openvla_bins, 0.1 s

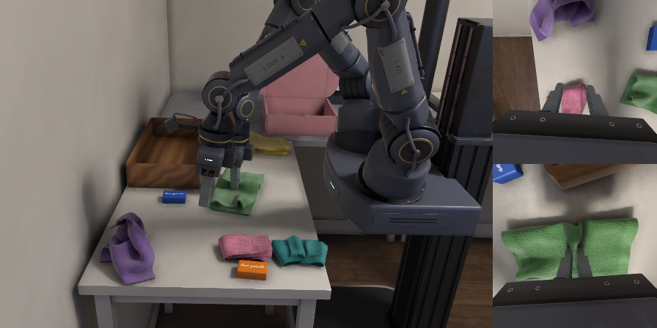R -31 52 1243, -3 90 43, 18 -42 89, 8. L -83 65 941, -17 89 42, 8 -41 91, 40. Base. Camera 1371, 3 -91 -42

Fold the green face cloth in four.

129 119 123 128 128 128 10 128 128 128 128 128 128 93 128 128 128
